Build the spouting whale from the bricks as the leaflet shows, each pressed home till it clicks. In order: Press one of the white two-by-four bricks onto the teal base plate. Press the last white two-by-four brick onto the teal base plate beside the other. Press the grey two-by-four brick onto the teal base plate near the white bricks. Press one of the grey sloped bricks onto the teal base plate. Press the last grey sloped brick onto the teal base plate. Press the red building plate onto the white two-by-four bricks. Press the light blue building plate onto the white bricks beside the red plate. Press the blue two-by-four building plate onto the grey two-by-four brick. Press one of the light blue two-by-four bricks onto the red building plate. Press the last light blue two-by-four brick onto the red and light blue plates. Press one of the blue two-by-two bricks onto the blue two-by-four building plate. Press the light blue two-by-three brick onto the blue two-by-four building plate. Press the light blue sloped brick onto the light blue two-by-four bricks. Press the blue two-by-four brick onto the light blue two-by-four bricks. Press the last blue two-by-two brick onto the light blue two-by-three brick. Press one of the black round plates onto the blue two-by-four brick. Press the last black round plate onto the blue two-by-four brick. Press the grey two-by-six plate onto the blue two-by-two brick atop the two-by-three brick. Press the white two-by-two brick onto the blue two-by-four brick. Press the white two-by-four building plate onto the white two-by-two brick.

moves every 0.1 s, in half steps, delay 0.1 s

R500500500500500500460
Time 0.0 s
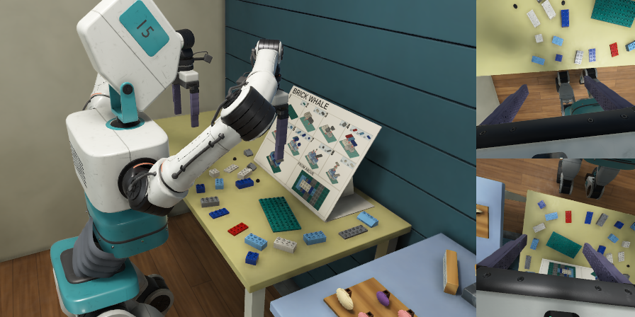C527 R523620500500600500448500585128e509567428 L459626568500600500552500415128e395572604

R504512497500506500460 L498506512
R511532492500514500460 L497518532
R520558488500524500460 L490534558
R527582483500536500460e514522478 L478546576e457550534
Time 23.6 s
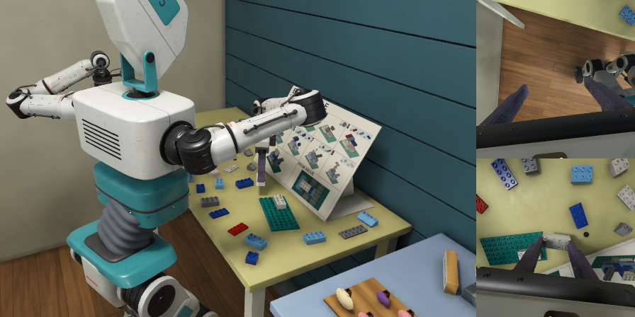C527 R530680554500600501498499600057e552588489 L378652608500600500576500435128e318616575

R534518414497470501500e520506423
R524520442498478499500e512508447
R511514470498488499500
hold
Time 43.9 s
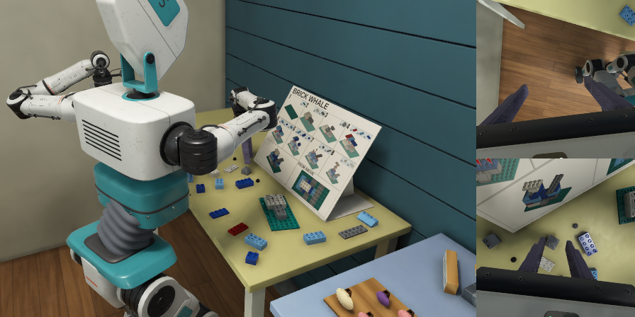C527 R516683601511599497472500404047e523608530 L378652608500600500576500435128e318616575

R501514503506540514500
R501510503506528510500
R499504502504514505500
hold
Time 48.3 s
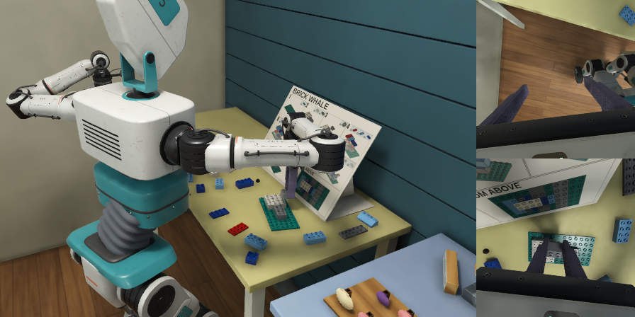C527 R551684536500600500515500401030e558607461 L378652608500600500576500435128e318616575

hold
R500500500498500499500
hold
R502502501
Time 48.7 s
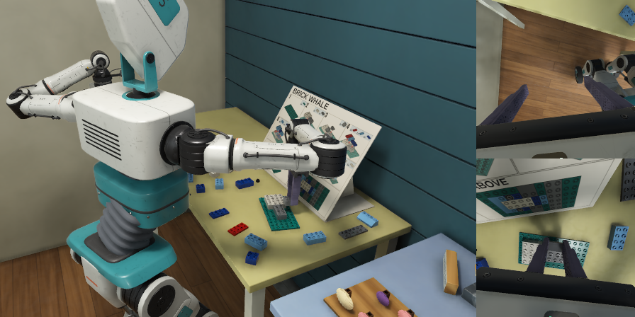C527 R552686534500600499518499402030e558607461 L378652608500600500576500435128e318616575

R500506500
R500514500
R500524500
R500528500
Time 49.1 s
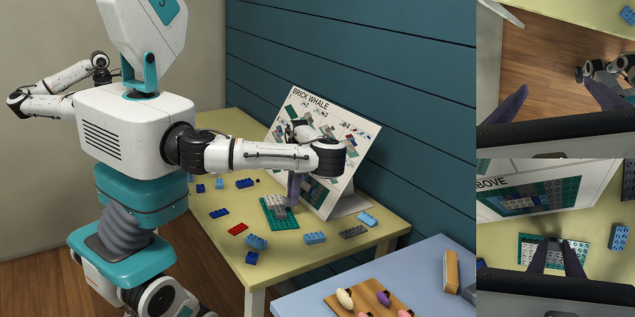C527 R552688535500600499518499402030e558608462 L378652608500600500576500435128e318616575

R497524501
R496516503
R496510503
R499508502
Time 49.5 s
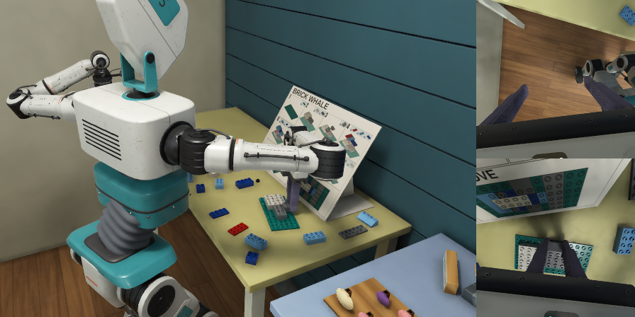C527 R551693535500600499518499402030e558610462 L378652608500600500576500435128e318616575

R500506500
R500506500
R500512500
R500520500501500498500
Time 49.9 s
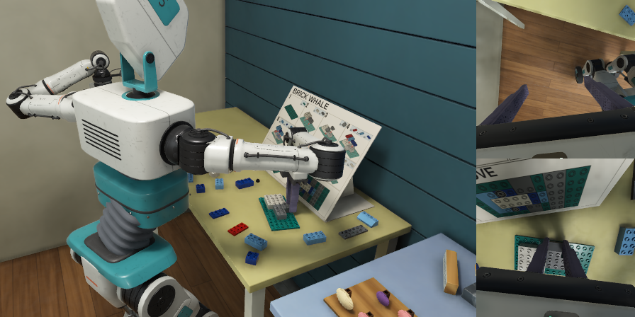C527 R551694535500600499518499402030e558610463 L378652608500600500576500435128e318616575

R501522498
R500524496499500497500
hold
hold
R500512496500500500500
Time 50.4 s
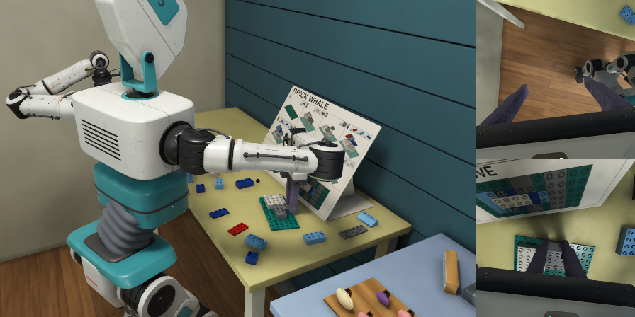C527 R551694535500600500518500402030e558610463 L378652608500600500576500435128e318616575

R500502496500500500510
R499500497
hold
hold
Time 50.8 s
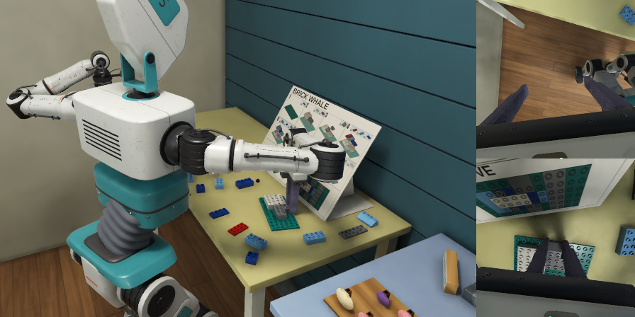C527 R551694535500600500518499402033e558610462 L378652608500600500576500435128e318616575

hold
hold
R500496500
R502478501500502500500
R503458499500506500500
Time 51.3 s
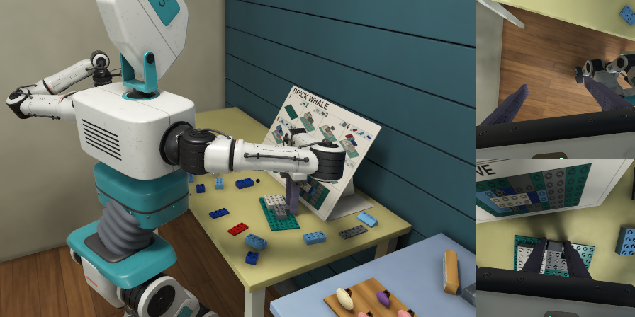C527 R551694535500600499518499402040e558610462 L378652608500600500576500435128e318616575

R508448497500526500500
R517448498500546500508
R519458499500544500500e500482491
R515470497500532500500e498484495
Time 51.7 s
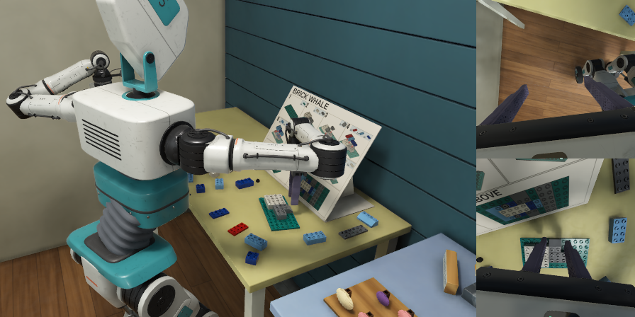C527 R554683534501600500495500400040e558606460 L378652608500600500576500435128e318616575

R508486497499518502500e500492500
R503496499e500500500
R499500502500500500500e500500500
Re500498500
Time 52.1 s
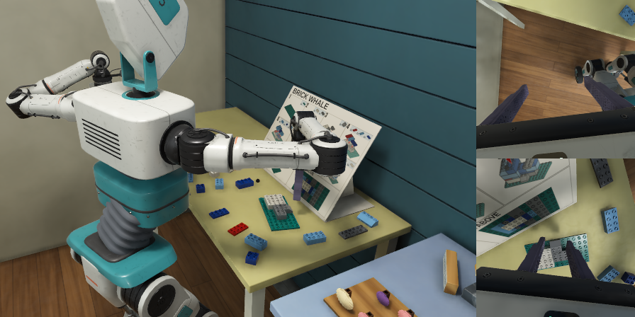C527 R555680534500600500483500401048e558605460 L378652608500600500576500435128e318616575

hold
hold
hold
B500500503
B500500512
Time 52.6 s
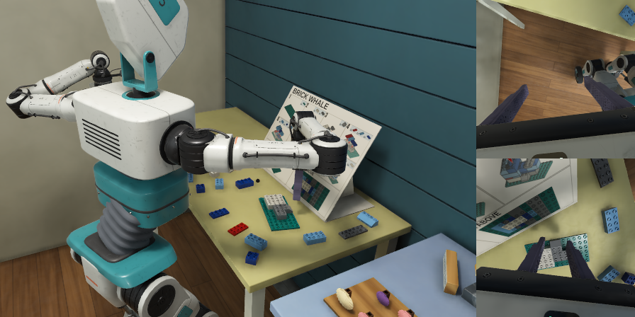C527 R555680534500600500484500401048e558605460 L378652608500600500576500435128e318616575

B500500525
B500500538
R499500502 L498500499 B500500549
L498500499 B500500558
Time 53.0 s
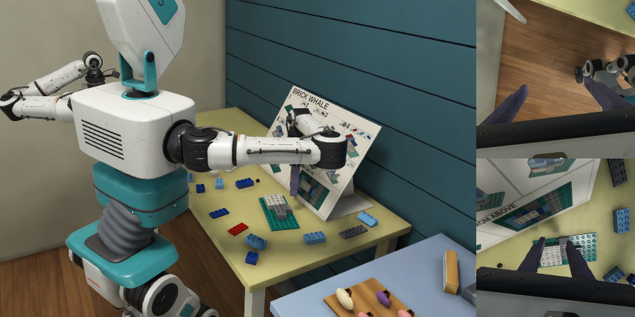C527 R551680546500600500493500400048e561605475 L368652603500600500582500442128e310616562

L498500499 B500500566
B500500571
R499500502 B500500574
B500500574
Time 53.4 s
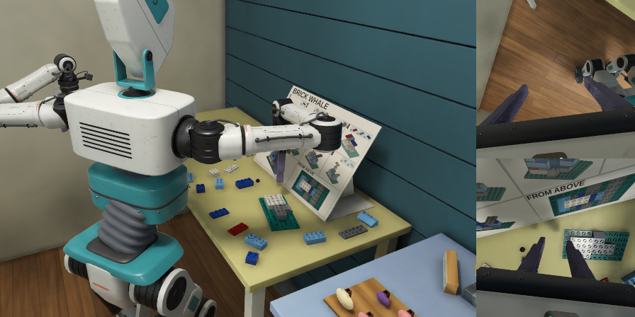C527 R536680574500600500516500401048e562605504 L345652586500600500593500463128e298616536

B500500571
B500500567
R501500498 B500500560
B500500551
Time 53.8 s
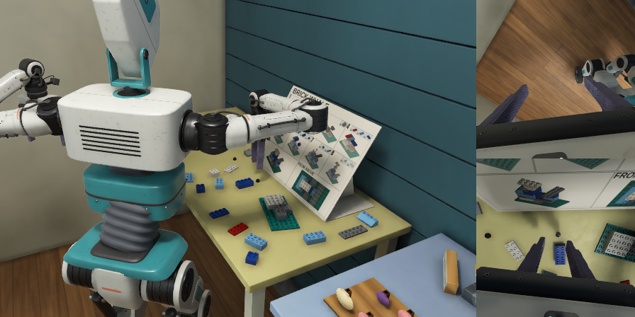C527 R517680595500600500536500407048e557605532 L327652567500600500599500483128e293616508

B500500541
B500500529
R503500499 B500500516
L501500503
